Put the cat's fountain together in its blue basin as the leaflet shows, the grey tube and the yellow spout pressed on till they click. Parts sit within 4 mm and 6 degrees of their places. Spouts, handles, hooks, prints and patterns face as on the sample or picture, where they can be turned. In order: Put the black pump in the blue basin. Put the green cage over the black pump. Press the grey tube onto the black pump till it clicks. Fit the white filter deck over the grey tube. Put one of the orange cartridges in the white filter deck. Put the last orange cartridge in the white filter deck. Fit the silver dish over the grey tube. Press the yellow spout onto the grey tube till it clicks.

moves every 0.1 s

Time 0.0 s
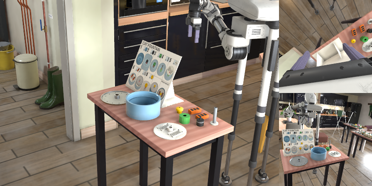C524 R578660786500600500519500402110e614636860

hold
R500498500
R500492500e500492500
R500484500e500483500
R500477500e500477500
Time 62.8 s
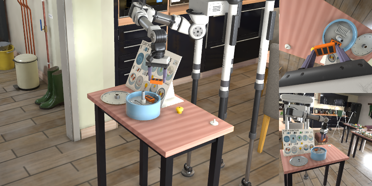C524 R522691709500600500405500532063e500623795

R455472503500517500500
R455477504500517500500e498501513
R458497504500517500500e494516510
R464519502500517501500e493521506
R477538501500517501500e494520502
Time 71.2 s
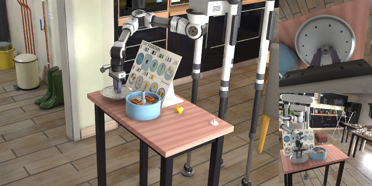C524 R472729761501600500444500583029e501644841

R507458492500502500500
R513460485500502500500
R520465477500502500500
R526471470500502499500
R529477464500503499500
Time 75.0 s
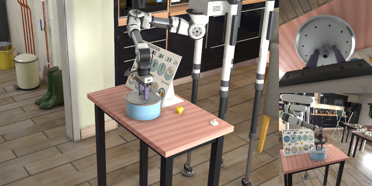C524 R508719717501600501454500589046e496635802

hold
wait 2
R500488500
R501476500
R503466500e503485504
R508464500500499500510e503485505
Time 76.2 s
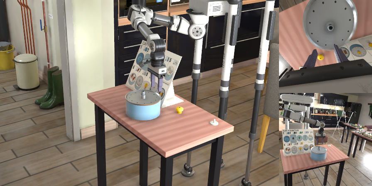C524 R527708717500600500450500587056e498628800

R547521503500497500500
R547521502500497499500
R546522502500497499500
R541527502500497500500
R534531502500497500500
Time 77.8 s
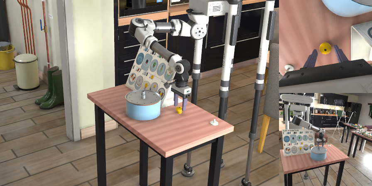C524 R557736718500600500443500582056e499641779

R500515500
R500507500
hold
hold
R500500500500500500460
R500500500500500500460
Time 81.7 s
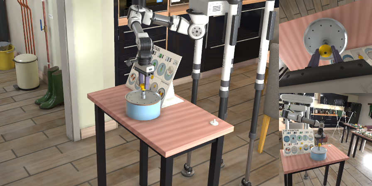C524 R508706717501600500443500582038e497629804

R500511501
R500511500
R500511499
R500510500
R500508501
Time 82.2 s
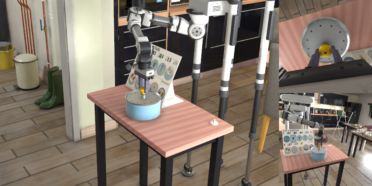C524 R508710717500600500443500582038e496632804

R500506501
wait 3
R500508500
R500509500
R500511501
R500512501
hold
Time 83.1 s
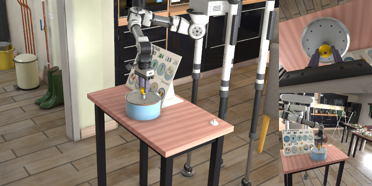C524 R508710717500600500443500582038e496632804

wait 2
R500514501
R500516501
R500518501
R500520501
hold
R500519501
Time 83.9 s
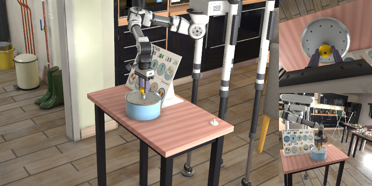C524 R508711717499600499443500582038e496632804

hold
hold
R500509501
R500501501
R500500501
R501499501501500500518
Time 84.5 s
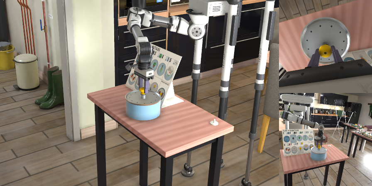C524 R508711717500600500443500582038e496632804

hold
hold
R500500500
hold
hold
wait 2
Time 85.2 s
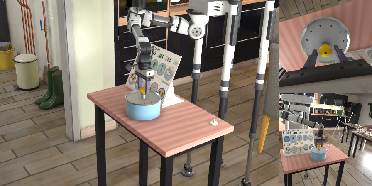C524 R508711717500600501443500582056e496632803

R500490500
R500478500500500500540
R500468500500500500540
R501464500500500500540
R501462500500500500540
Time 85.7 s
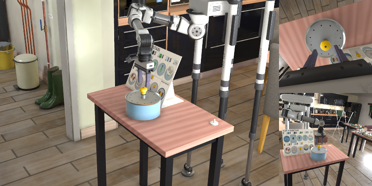C524 R508698717500600501443500582056e498626805

R500463500500500500540
R500469500500500500540
R500477500500500500527e500500503
R500487500
hold
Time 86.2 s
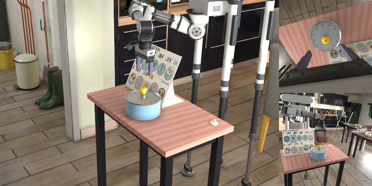C524 R508684717500600500443500582098e499621806

hold
hold
hold
hold
hold
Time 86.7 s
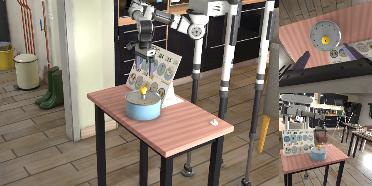C524 R508684717500600500443500582110e499621806

hold
hold
hold
hold
hold
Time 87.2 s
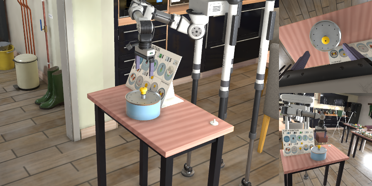C524 R508684717500600500443500582110e499621806

done
